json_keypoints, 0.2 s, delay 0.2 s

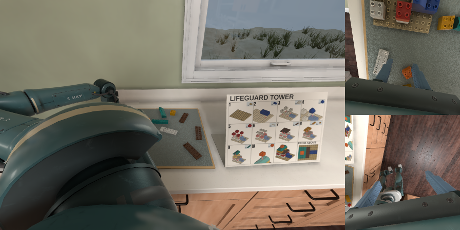R 384 -272 465, 0 0 -100, 0 -100 0, 110. L 110 601 82, 5 7 -100, 78 -63 -1, 48. Base. Head 57 37. Camera 76 73 500, 43 67 -60, 84 -54 0
{"right": {"points": [384.0, -271.8, 585.3, 384.2, -206.8, 465.3, 384.0, -336.8, 465.4]}, "left": {"points": [104.2, 592.5, 201.7, 136.1, 579.4, 82.0, 83.7, 621.9, 82.3]}, "base": [0.0, 0.0, 0.000], "head": [0.999, 0.648]}

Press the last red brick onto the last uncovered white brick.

{"right": {"points": [384.1, -271.7, 585.3, 384.1, -206.7, 465.3, 384.1, -336.7, 465.3]}, "left": {"points": [88.1, 490.8, 186.4, 114.4, 470.4, 66.3, 64.1, 515.5, 66.6]}, "base": [-0.2, 0.0, 0.000]}
